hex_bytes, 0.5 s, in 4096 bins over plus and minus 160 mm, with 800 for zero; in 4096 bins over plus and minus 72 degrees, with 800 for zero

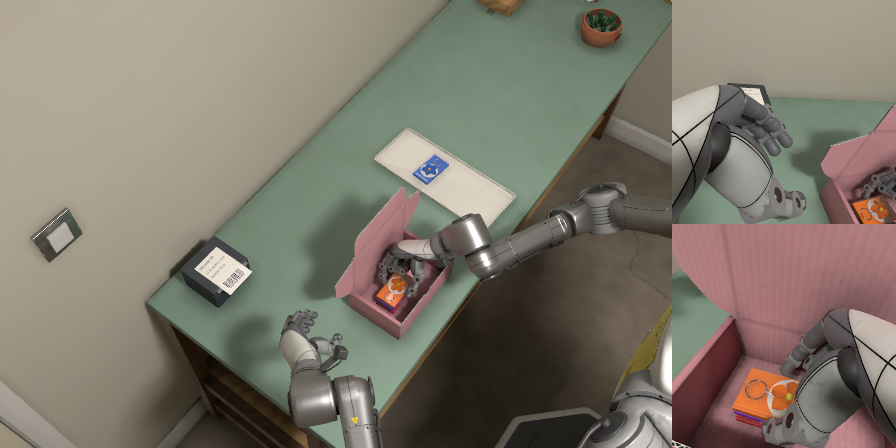R 102 1450 789, -28 87 -42, -79 4 61, 32, tips 13 17 134, 17 82 136, 7 48 68, -11 47 61. L -57 1282 603, 45 67 59, 80 0 -60, 48, tips 13 -19 134, 25 -83 135, 6 -83 135, -11 -84 131. Base. Camera 1500, -2 83 55, 100 3 0

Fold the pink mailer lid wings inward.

9247AF5897FC7F1800A637F97F28008008408008007F384E8007F28408008008008008008008A0800800800800800800800800800800800800800800800
